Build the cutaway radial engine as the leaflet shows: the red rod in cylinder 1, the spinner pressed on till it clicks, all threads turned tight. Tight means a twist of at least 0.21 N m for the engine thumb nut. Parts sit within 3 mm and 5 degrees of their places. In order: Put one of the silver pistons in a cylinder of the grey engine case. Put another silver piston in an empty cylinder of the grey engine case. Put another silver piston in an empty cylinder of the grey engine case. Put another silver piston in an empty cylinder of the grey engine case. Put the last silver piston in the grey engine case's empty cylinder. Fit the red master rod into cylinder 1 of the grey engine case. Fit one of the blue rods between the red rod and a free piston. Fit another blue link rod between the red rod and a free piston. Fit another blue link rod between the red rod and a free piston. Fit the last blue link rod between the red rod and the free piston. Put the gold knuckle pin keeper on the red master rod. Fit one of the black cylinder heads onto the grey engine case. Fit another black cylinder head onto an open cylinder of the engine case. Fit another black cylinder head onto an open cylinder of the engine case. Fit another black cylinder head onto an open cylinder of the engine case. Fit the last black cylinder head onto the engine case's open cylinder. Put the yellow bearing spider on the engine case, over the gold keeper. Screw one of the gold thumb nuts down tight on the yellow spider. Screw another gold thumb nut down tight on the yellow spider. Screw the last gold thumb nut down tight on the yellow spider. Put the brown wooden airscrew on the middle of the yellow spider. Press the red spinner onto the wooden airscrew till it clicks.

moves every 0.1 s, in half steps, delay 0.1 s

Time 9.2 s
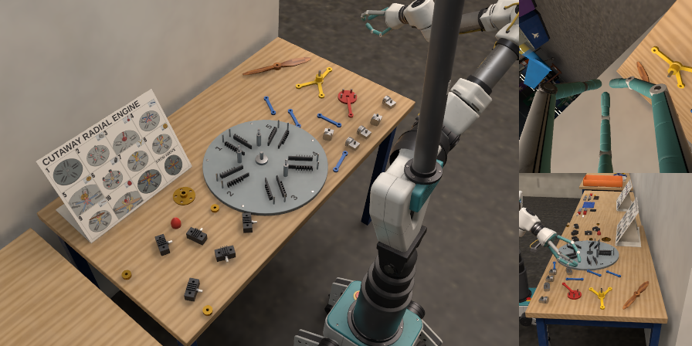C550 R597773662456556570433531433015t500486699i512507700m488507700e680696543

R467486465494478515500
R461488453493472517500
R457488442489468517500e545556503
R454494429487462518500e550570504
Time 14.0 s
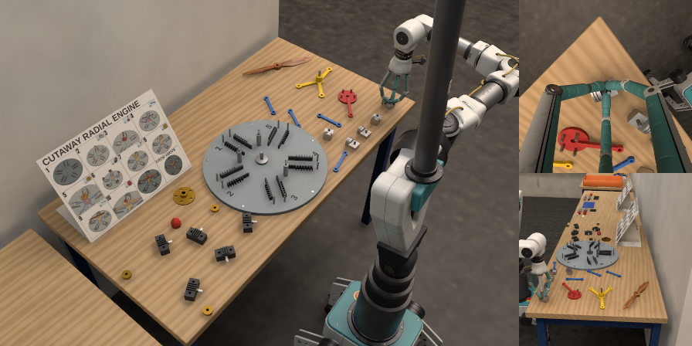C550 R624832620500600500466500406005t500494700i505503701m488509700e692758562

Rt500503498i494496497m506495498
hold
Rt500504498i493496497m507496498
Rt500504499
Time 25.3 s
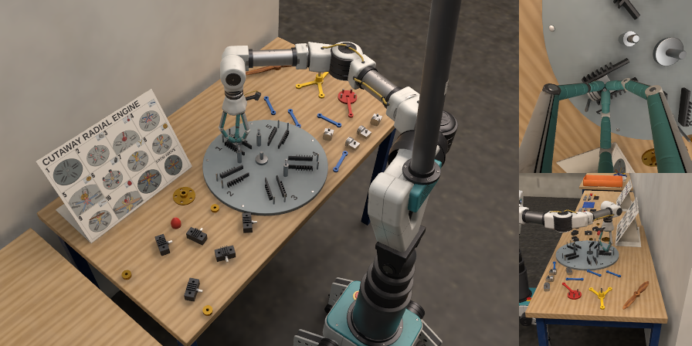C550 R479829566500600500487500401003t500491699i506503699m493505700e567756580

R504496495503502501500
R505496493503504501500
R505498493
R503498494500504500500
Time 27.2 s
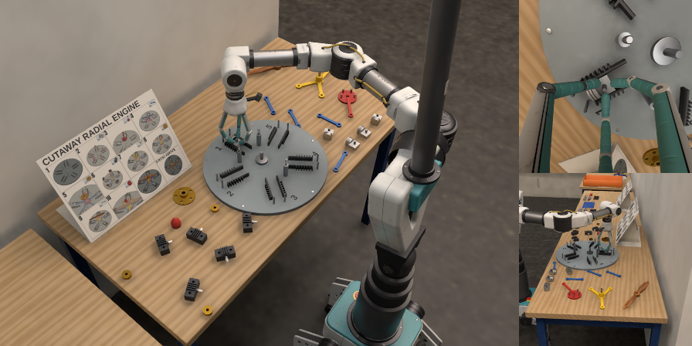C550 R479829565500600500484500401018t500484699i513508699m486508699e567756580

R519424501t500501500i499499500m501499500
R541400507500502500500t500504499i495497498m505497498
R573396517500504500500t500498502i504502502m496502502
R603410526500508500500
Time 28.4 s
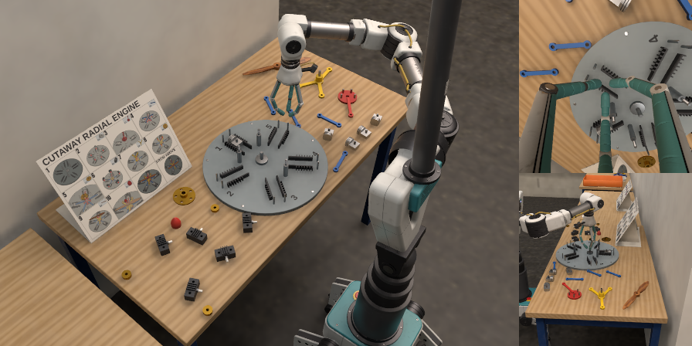C550 R529808579499600500472500404015t500486700i512507700m488507699e620749595

R664498542501510497500
R664498542501512497500
R663500543501512497500
R663502543499512498500
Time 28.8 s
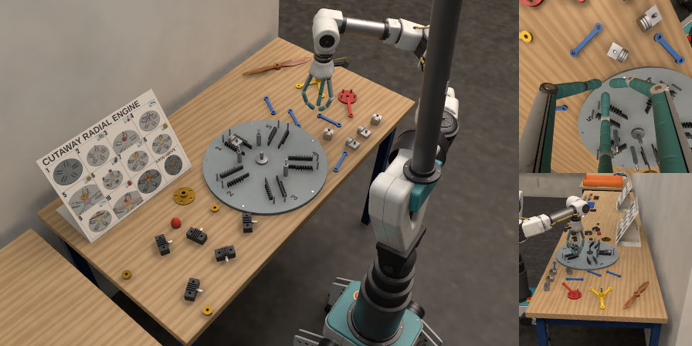C550 R555808587499600500466500406015t500486700i512507700m488507699e646751591

R663506543499512498500
R663512543500512500500
R662524542500510500500
R656536540502510499500
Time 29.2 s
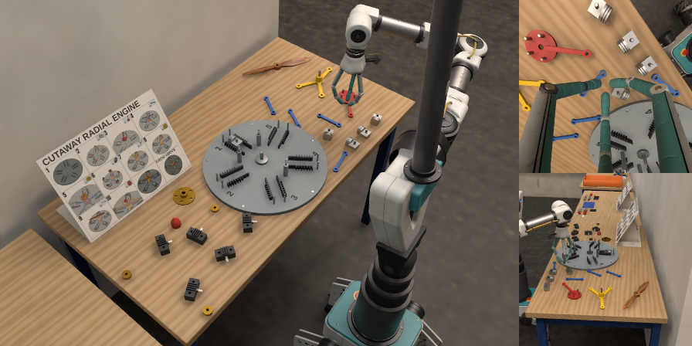C550 R578809593499600500461500408015t500486700i512507700m488507699e665754583

R638554536501508497500e609514415
R614568529501508497500e587516425
R579574519
R549570510
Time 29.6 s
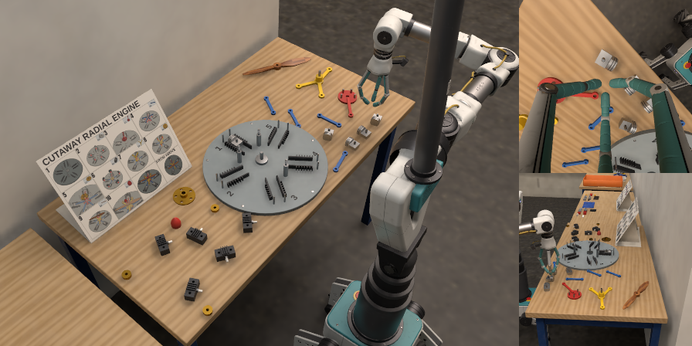C550 R603818600500600500456500410015t500486700i512507700m488507699e687756567

R524550503
hold
hold
hold
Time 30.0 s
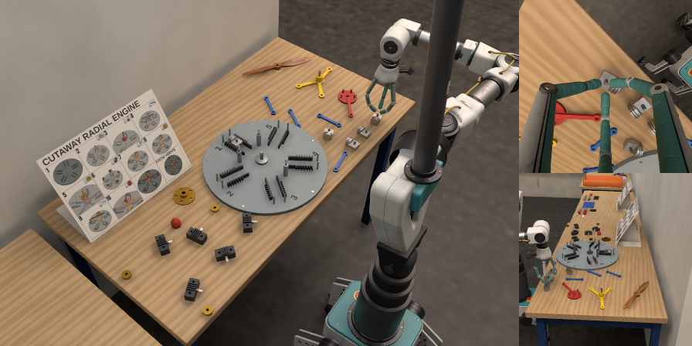C550 R608826601500600500455500410015t500486700i512507700m488507699e689757565

hold
R499516498
R498532496
R498536496
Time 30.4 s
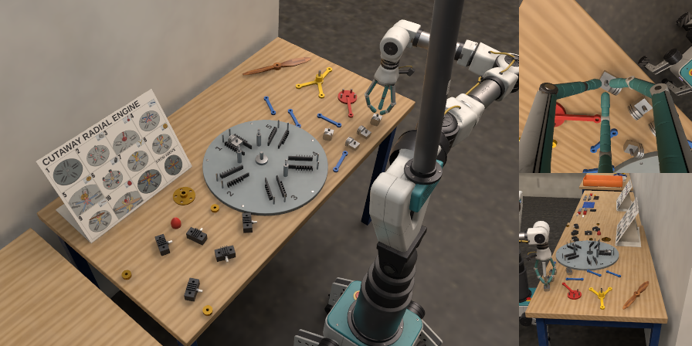C550 R608828601500600500455500411015t500486700i512507700m488507699e689756565

R498526496
R499512498
hold
hold
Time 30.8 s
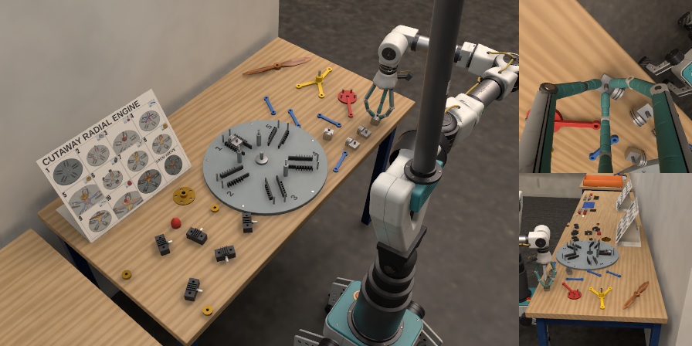C550 R607832601500600500455500411015t500486700i512507700m488507699e689756565

Rt500504500i497499500m502499500
Rt500506500i495498500m504498500
Rt500506500m504498500
Rt500506500i495497500m504498500
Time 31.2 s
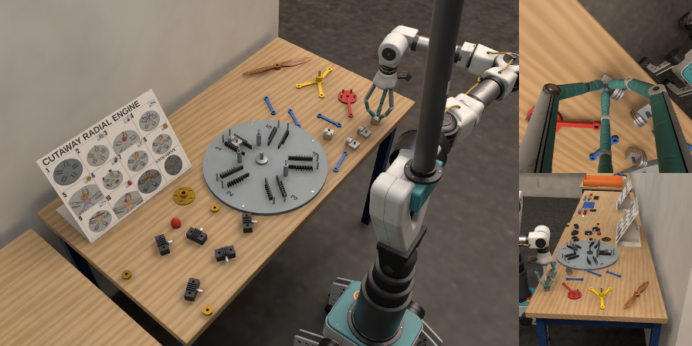C550 R607832601500600500455500411007t500491700i509505700m491505699e689756565

Rt500502500i499499500m504498500
Rt500504498i496498498m503498498
Rt500508496i490494495m510494495
Rt500513494i484490492m515491493
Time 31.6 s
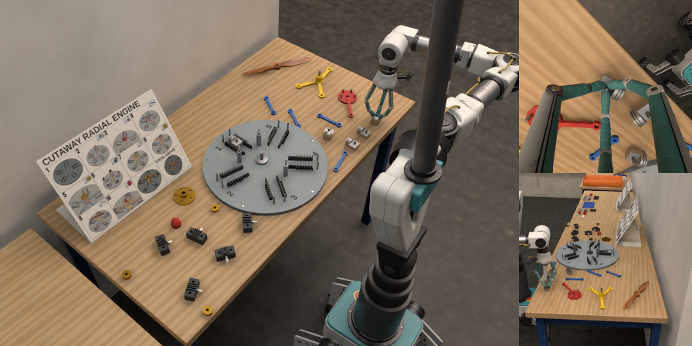C550 R607832601500600500455500411004t500494699i508505699m492505699e689756565

Rt500509496i487492494m512493495
Ri488493495
Rt500508497
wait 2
R501484497
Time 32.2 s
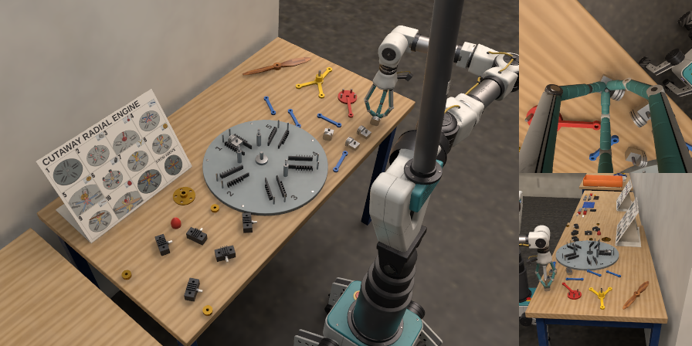C550 R607832601500600500455500411003t500494699i507504699m492505699e689756565

R497470495500498500500
R486446487500492500500
R468428474500482500500
R437424452500462500500
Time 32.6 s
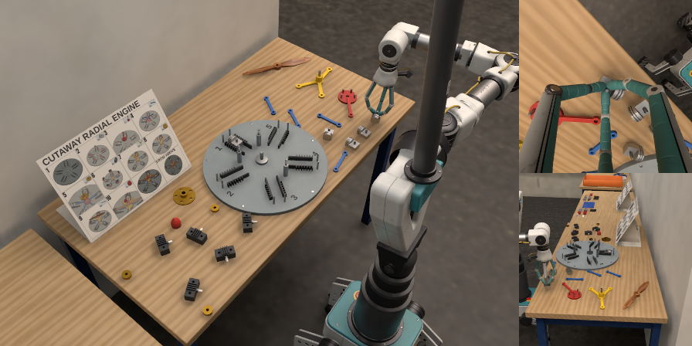C550 R607828601500600500457500410003t500494699i507504699m492505699e689756565

R410428431500440500500i486494494m514493494
R388444415500420500500t500510497i485493494m515492494
R376458406500408500500t500511496i483492493m517491493
R368472401500402500500t500512496i482491492m518490492
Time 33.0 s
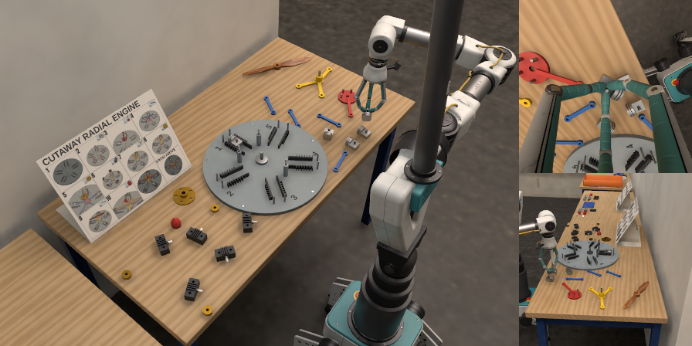C550 R592817591500600500489500401002t500495699i507505699m492505699e681755572

R367482399500400500500
R366488397500398500500e364486572
R366494397500398500500t500511496e353484564
R366496397500398500500e341482555
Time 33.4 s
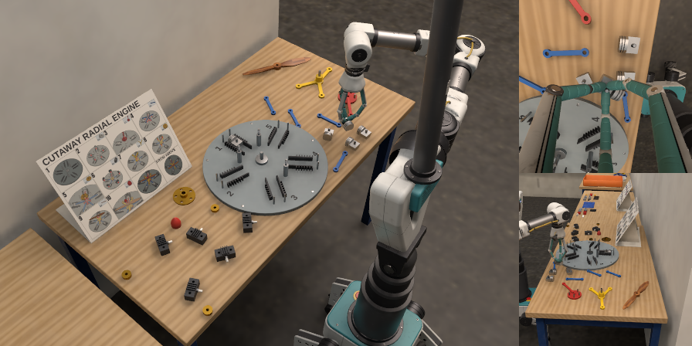C550 R568815573500600500549500413002t500495699i507505699m492505699e655753588

R366500397500400500500e338486545
R367504399500400500500
R367510399500402500500
R371520402499410503500
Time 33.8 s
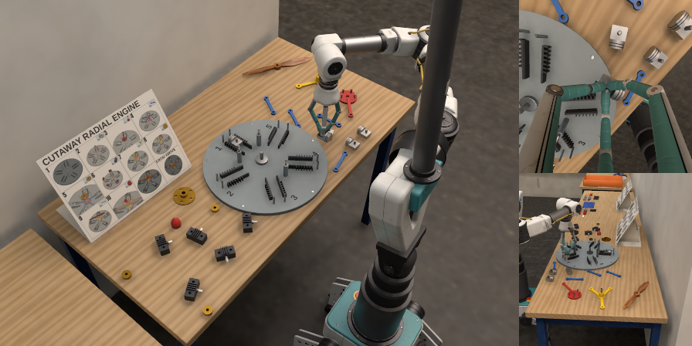C550 R547815558501600501588500452002t500495699i507505699m492505699e626751594

R378528407499422503500
R405538426499446503500e386514492
R437542448500468500500e423514492
R466532471m519491491
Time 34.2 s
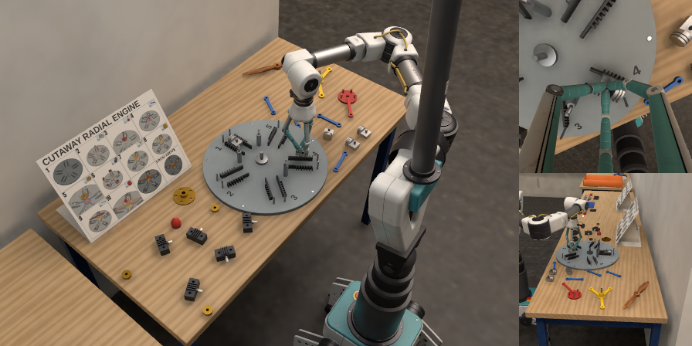C550 R530821545500600500599500486002t500495699i507505699m492505699e603753594

R486518487
hold
R501500497499500503500
hold
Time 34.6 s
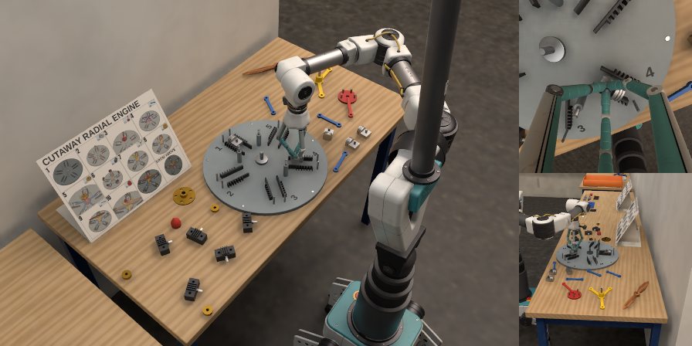C550 R528824544500600500599500488002t500495699i507505699m492505699e601753593

hold
Ri481492492m518491492
R498498496501500497500
R495498496500500491500
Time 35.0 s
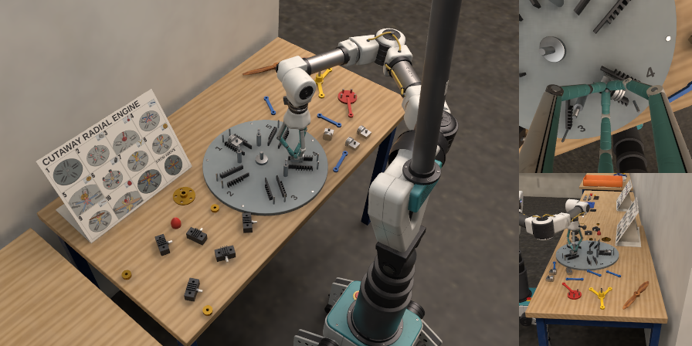C550 R528824544499600500599501488002t500495699i507505699m492505699e602754593

R494500494500500488500
R495504496
R498514496
R501526497
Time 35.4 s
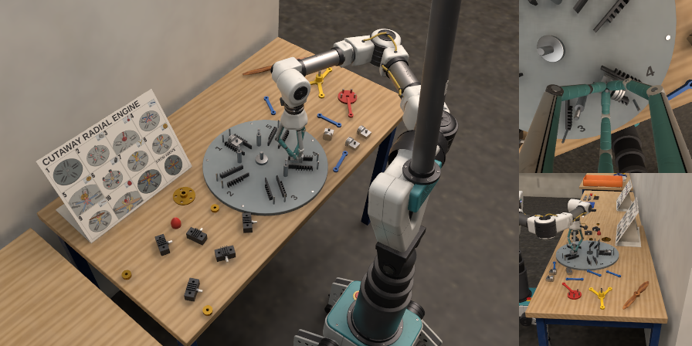C550 R528825543505600500599495488002t500495699i507505699m492505699e598754593

R501530497
R501524497
Rt500505498i490496496m510495496
R501504497t500501500i499500500m500500501
